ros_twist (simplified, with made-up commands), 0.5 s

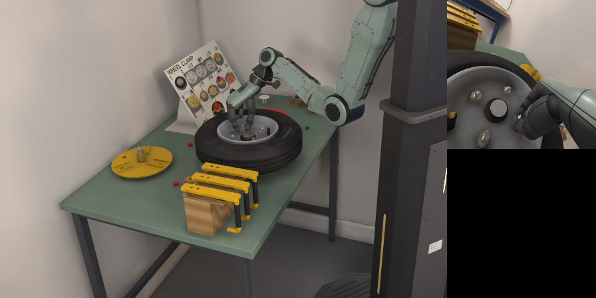R 543 216 847, 0 0 -100, 25 97 0, 6, tips 21 38 149, 21 74 151, 8 54 84, -13 50 74. Base. Camera -956 907 1647, 82 -33 -47, -42 -91 -8

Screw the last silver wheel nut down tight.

twist: {linear: {x: 0.000, y: 0.000, z: 0.000}, angular: {x: 0.00, y: 0.00, z: 0.00}}
gripper: {position: 0.003}
thumb: {thumb_x: -0.035, thumb_y: 0.008, thumb_z: -0.001}
index: {index_x: 0.030, index_y: -0.008, index_z: -0.001}
middle: {middle_x: 0.000, middle_y: 0.000, middle_z: 0.000}
ring: {ring_x: 0.000, ring_y: 0.000, ring_z: 0.000}
cmd_vel: {linear: {x: 0.000, y: 0.000}, angular: {z: 0.000}}
